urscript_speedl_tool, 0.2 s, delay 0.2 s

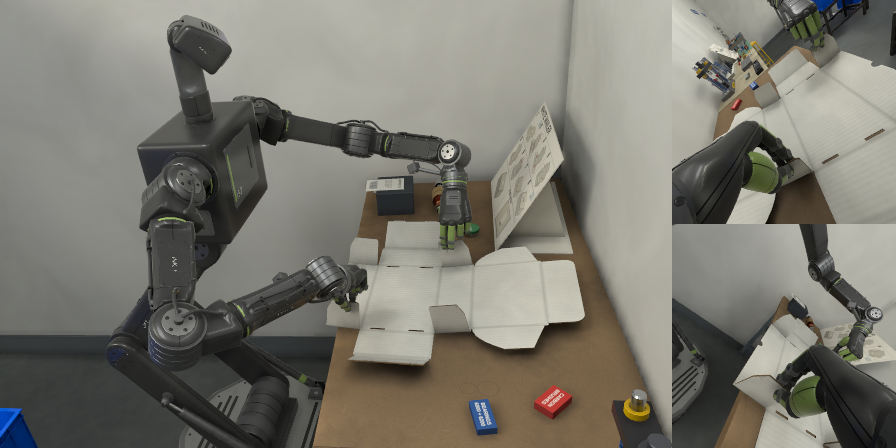R -61 810 1104, 12 97 19, 21 -21 95, 0, tips 15 39 124, 24 51 126, 6 51 124, -10 41 57, -21 40 52. L 194 808 1316, -1 100 0, 17 1 98, 0, tips 15 -40 124, 24 -51 125, 6 -52 124, -10 -41 57, -22 -41 51. Base. Camera 884, -5 48 88, 99 11 0

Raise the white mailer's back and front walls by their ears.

speedl(in_tool([-0.046, 0.005, -0.004, 0.02, 0.37, 0.06]), a=5) # right
rq_move(254) # right
set_thumb([0.000, 0.000, 0.000]) # right
set_index([0.000, 0.000, 0.000]) # right
set_middle([0.000, 0.000, 0.000]) # right
set_ring([0.000, 0.000, 0.000]) # right
set_little([0.000, 0.000, 0.000]) # right
speedl(in_tool([0.046, 0.000, -0.005, 0.00, -0.39, -0.03]), a=5) # left
rq_move(255) # left
set_thumb([0.000, 0.000, 0.000]) # left
set_index([0.000, 0.000, 0.000]) # left
set_middle([0.000, 0.000, 0.000]) # left
set_ring([0.002, -0.009, -0.003]) # left
set_little([0.000, 0.000, 0.000]) # left
set_base([0.000, 0.000, 0.00])
